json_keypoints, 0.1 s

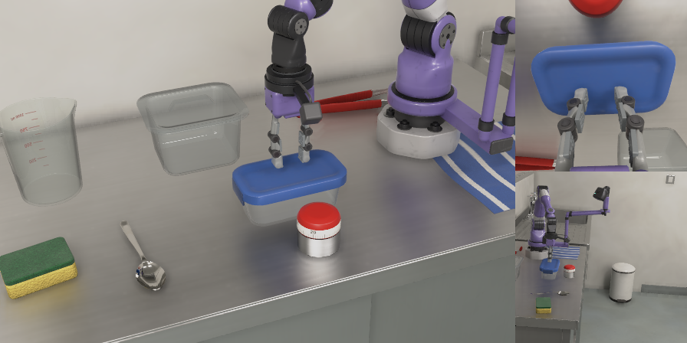R 295 115 95, 0 0 -100, 100 1 0, 30. Camera 605 927 607, -26 -81 -53, -94 33 -4
{"arm": {"points": [295.5, 115.8, 215.4, 269.9, 115.3, 95.5, 320.3, 115.6, 95.3]}}

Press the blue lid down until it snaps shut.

{"arm": {"points": [284.9, 112.2, 253.4, 239.5, 111.7, 133.5, 329.8, 112.2, 133.3]}}
